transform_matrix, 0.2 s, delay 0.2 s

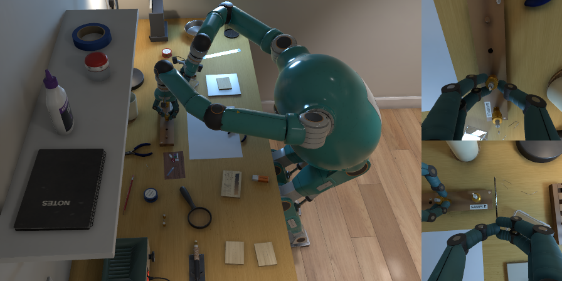R 537 -202 95, 38 0 -93, -2 -100 -1, 0, tips 0 4 134, 12 15 135, -12 14 135. L 601 -82 49, 1 -1 -100, 99 -17 1, 11, tips 0 17 145, 12 -15 147, -12 -7 146. Base. Camera 541 1232 1294, -6 -68 -73, -100 8 1
right matrix: 0.927 -0.022 0.375 0.537 -0.023 -1.000 -0.002 -0.202 0.375 -0.006 -0.927 0.095; gripper: 0.000; thumb: 0.000 0.004 0.134; index: 0.012 0.015 0.135; middle: -0.012 0.014 0.135
left matrix: 0.170 0.985 0.006 0.601 0.985 -0.170 -0.007 -0.082 -0.006 0.007 -1.000 0.049; gripper: 0.011; thumb: 0.000 0.017 0.145; index: 0.012 -0.015 0.147; middle: -0.012 -0.007 0.146
base: 0.000 0.000 0.000

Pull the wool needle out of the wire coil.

right matrix: 0.927 -0.022 0.375 0.537 -0.023 -1.000 -0.003 -0.202 0.375 -0.006 -0.927 0.095; thumb: 0.000 0.021 0.120; index: 0.012 -0.001 0.126; middle: -0.012 -0.001 0.126
left matrix: 0.876 0.483 0.003 0.604 0.483 -0.875 -0.008 -0.078 -0.001 0.009 -1.000 0.048; gripper: 0.000; thumb: 0.000 0.009 0.142; index: 0.012 -0.005 0.143; middle: -0.012 -0.002 0.144
